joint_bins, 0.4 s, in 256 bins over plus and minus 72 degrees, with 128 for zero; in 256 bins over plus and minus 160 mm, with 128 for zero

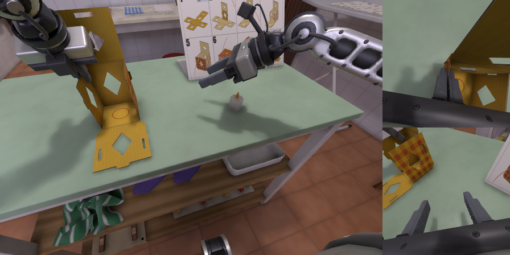R joints 72 66 -63 114 -80 48 -15, 486 -153 101, 45 69 -57, 84 -54 1, 63. L joints 124 36 -115 103 -92 69 72, 529 152 114, 50 4 -86, 9 -100 1, 1. Torso joints 239. Base. Camera 118 -19 312, 67 -16 -72, -23 -97 0

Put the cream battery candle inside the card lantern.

115 159 133 137 145 114 114 175 128 128 128 128 128 128 128 0 128 128 128 128
